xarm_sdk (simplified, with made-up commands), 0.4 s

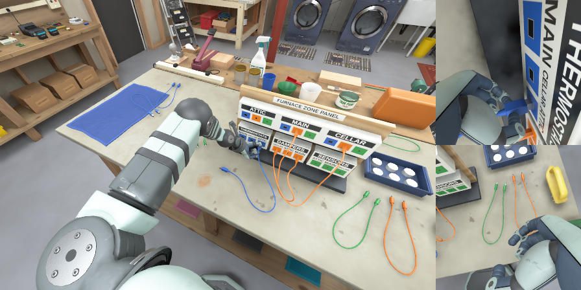R 463 -336 346, -20 79 -57, 58 -38 -72, 20, tips 13 17 91, 14 62 92, 5 37 62, -8 34 55. L 657 152 71, 71 -70 -8, 10 -1 99, 4, tips 13 -27 91, 15 -48 93, 5 -38 53, -8 -37 47. Base. Head 32 49. Camera 121 39 680, 56 35 -75, 53 -85 0
right.set_servo_cartesian([463.1, -335.9, 346.4, -128.5, -22.6, 31.1])
right.set_gripper_position(210)
right.move_thumb(13.3, 16.8, 90.5)
right.move_index(13.7, 61.9, 91.6)
right.move_middle(5.2, 36.7, 61.9)
right.move_ring(-8.5, 33.9, 55.4)
left.set_servo_cartesian([656.6, 151.5, 71.4, 94.6, 3.6, 45.4])
left.set_gripper_position(38)
left.move_thumb(13.4, -26.9, 90.9)
left.move_index(15.2, -47.9, 92.7)
left.move_middle(5.1, -38.3, 52.5)
left.move_ring(-8.3, -36.8, 46.7)
base.move(0.0, 0.0, 0.0)
head.move(32.1, 48.7)

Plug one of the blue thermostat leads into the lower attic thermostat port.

right.set_servo_cartesian([462.8, -335.0, 346.8, -128.5, -22.5, 31.1])
right.set_gripper_position(213)
right.move_thumb(13.3, 16.6, 90.6)
right.move_index(13.3, 62.2, 91.8)
right.move_middle(6.0, 36.7, 61.6)
right.move_ring(-8.5, 33.9, 55.5)
left.set_servo_cartesian([656.6, 151.8, 71.6, 94.9, 4.2, 40.2])
left.set_gripper_position(6)
left.move_thumb(15.3, -33.9, 88.0)
left.move_index(17.2, -40.8, 88.7)
left.move_middle(5.1, -38.4, 52.6)
base.move(-0.1, 0.0, 0.0)
head.move(31.9, 48.7)
